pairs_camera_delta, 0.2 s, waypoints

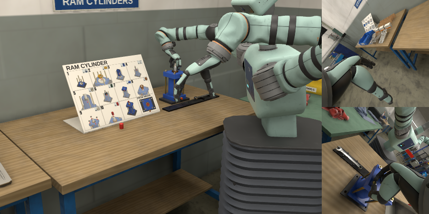R 79 -201 1851, -1 94 33, 60 27 -76, 3, tips 12 27 89, 15 49 92, 6 37 55. L 90 -28 895, -1 94 33, 96 -7 25, 81, tips 13 10 103, 18 -89 104, 3 -90 105. Base. Camera 576, 1 -94 -33

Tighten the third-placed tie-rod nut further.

R: position x=-1 y=+1 z=+0 rotation rx=+0.2 ry=-15.3 rz=-4.8 grip=+3 thumb thumb_x=-1 thumb_y=-2 thumb_z=+0 index index_x=+0 index_y=+2 index_z=+0 middle middle_x=+0 middle_y=+0 middle_z=+1 | L: position x=+0 y=+0 z=+1 rotation rx=+0.1 ry=+0.5 rz=+0.0 | base forward=+0 left=+0 turn_left=+0.0
